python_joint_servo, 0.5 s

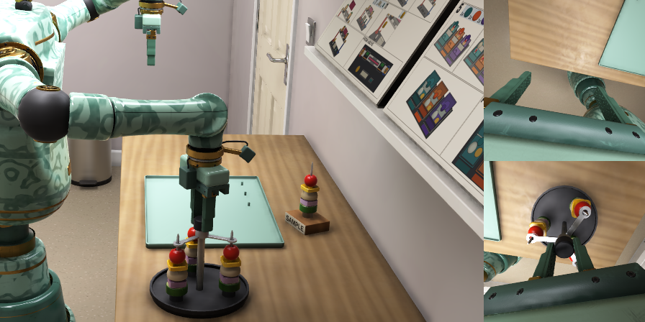R joints 109 75 -108 101 -119 101 -31, 436 -442 157, 0 0 -100, 42 -91 0, 31. L joints 106 75 -74 124 163 -142 107, 347 341 303, 0 0 -100, 0 -100 0, 110. Torso joints 359. Base. Camera 312 -1795 771, 13 93 -34, 99 -12 5
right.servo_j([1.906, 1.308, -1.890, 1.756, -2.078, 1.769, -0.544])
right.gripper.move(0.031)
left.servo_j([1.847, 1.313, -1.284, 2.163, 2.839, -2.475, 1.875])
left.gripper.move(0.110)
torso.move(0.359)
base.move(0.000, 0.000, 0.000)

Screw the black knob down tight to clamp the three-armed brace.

right.servo_j([1.867, 1.310, -1.838, 1.751, -2.083, 1.780, 0.490])
right.gripper.move(0.000)
left.servo_j([1.854, 1.312, -1.286, 2.158, 2.848, -2.482, 1.880])
torso.move(0.357)
